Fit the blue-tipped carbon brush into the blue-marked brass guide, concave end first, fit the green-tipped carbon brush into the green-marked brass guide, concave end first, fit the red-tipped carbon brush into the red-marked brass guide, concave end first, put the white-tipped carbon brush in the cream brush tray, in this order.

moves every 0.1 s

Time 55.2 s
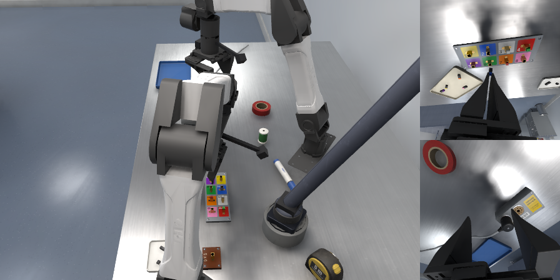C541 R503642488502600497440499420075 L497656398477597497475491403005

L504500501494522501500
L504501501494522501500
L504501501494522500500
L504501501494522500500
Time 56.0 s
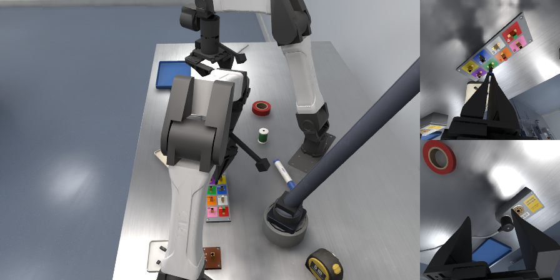C541 R503642488502600497440499420075 L500656398475597497427479435005

L504502501494522500500
L504502501494522501500
L505502500494522501500
L505502500494522501500
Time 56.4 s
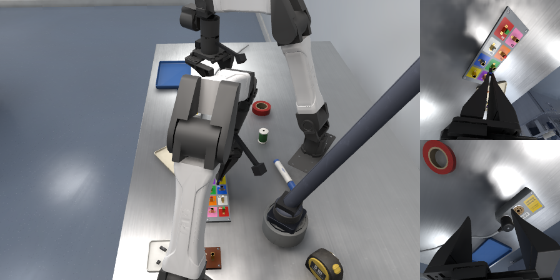C541 R503642488502600497440499420075 L501656398475597497414476456005

L504503500494522500500
L503503500494522500500
L503502500494522501500
L503502501495521501500
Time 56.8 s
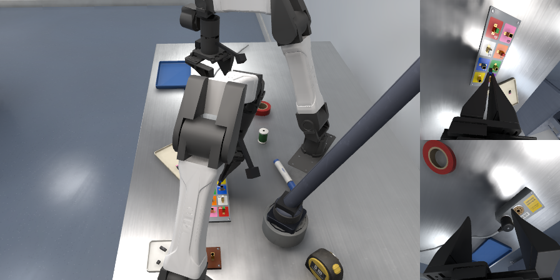C541 R503642488502600497440499420075 L503657398474597497404474486005

L504504504
L504506507500505500500
hold
hold
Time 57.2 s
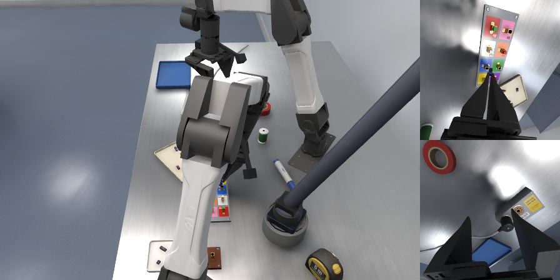C541 R503642488502600497440499420075 L504658399474597498404474496005

hold
L503504503500502499500
L504506502499502498500
L504509500
L504510499
